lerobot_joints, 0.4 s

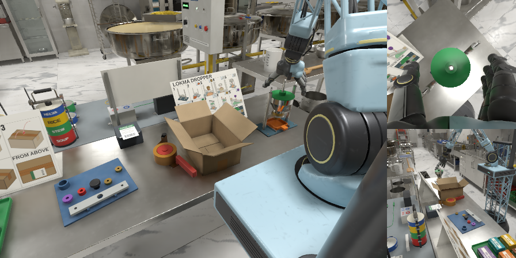R joints 28 29 -13 119 28 4 71, 597 -447 1046, 35 -36 -87, -71 -70 1, 152, tips 0 -90 177, 30 91 178, 0 89 178, -30 91 178. Torso joints 589. Camera -86 406 1470, 74 -37 -56, -46 -89 -3
{"j1.pos": 27.7, "j2.pos": 28.8, "j3.pos": -12.7, "j4.pos": 118.7, "j5.pos": 27.5, "j6.pos": 3.9, "j7.pos": 70.8, "grip.pos": 100, "thumb_x.pos": 0.0, "thumb_y.pos": -90.2, "thumb_z.pos": 177.3, "index_x.pos": 30.3, "index_y.pos": 91.2, "index_z.pos": 177.8, "middle_x.pos": 0.0, "middle_y.pos": 89.1, "middle_z.pos": 178.3, "ring_x.pos": -30.3, "ring_y.pos": 91.0, "ring_z.pos": 177.6, "t1.pos": 588.8}

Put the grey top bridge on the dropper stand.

{"j1.pos": 24.3, "j2.pos": 27.7, "j3.pos": -14.3, "j4.pos": 121.0, "j5.pos": 28.3, "j6.pos": 2.8, "j7.pos": 71.9, "grip.pos": 95, "thumb_x.pos": 0.0, "thumb_y.pos": -84.2, "thumb_z.pos": 175.8, "index_x.pos": 30.3, "index_y.pos": 82.2, "index_z.pos": 178.1, "middle_x.pos": 0.0, "middle_y.pos": 80.6, "middle_z.pos": 178.2, "ring_x.pos": -30.3, "ring_y.pos": 81.3, "ring_z.pos": 177.8, "t1.pos": 588.8}
